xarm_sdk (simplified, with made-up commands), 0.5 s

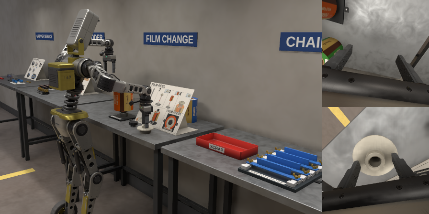R 229 -485 55, 0 0 -100, 43 90 0, 70. L 409 171 317, 0 0 -100, -3 100 0, 97. Base. Camera -1002 -1983 588, 66 72 -21, 74 -67 1
right.set_servo_cartesian([228.6, -484.7, 54.9, 179.9, 0.0, 154.4])
right.set_gripper_position(541)
left.set_servo_cartesian([409.5, 170.6, 316.6, -179.8, -0.3, -178.3])
left.set_gripper_position(753)
base.move(0.0, 0.0, 0.0)

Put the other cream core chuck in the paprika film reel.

right.set_servo_cartesian([228.6, -485.2, 47.0, 179.9, 0.1, 154.4])
left.set_servo_cartesian([409.4, 170.6, 316.6, -179.8, -0.3, -178.3])
base.move(-0.1, 0.0, 0.0)
